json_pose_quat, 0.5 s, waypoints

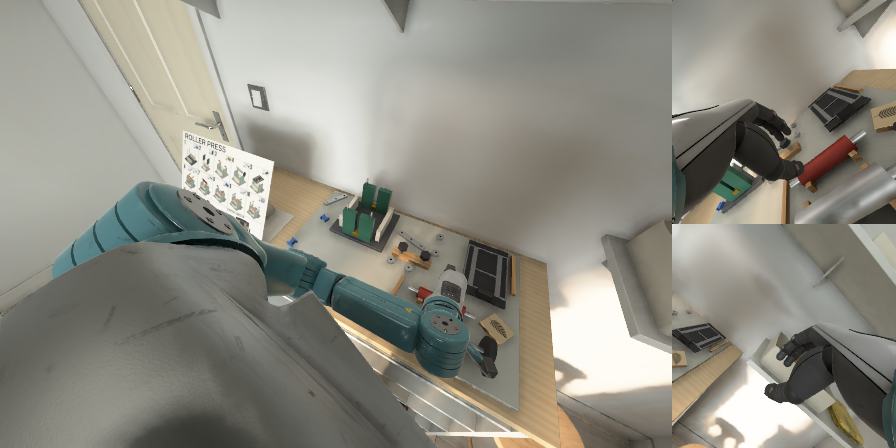R 449 -291 1182, 43 20 -88, 80 37 47, 40, tips 15 19 124, 24 74 126, 6 74 125. L 432 94 1002, 38 16 -91, -84 -34 -41, 45, tips 15 -17 125, 24 -77 126, 7 -77 126. Base. Head 51 47. Camera 80 62 1502, 43 53 -73, 78 -62 0
{"right": {"position": [0.449, -0.291, 1.182], "rotation": [0.131, 0.520, 0.819, 0.204], "gripper": 0.040, "thumb": [0.015, 0.019, 0.124], "index": [0.024, 0.074, 0.126], "middle": [0.006, 0.074, 0.125]}, "left": {"position": [0.432, 0.094, 1.002], "rotation": [0.175, -0.811, 0.545, -0.118], "gripper": 0.045, "thumb": [0.015, -0.017, 0.125], "index": [0.024, -0.077, 0.126], "middle": [0.007, -0.077, 0.126]}, "base": [0.000, 0.000, 0.000], "head": [0.897, 0.821]}

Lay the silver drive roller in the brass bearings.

{"right": {"thumb": [0.015, 0.018, 0.124], "index": [0.024, 0.074, 0.125]}, "left": {"position": [0.394, 0.028, 0.971], "rotation": [0.213, -0.801, 0.540, -0.145], "index": [0.024, -0.076, 0.126]}}
